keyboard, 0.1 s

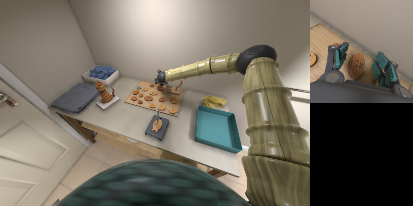R 57 574 825, -1 67 74, 100 -1 2, 77. Base. Head 4 46. Camera 656, 0 73 69, 100 0 0

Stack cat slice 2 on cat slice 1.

> f4
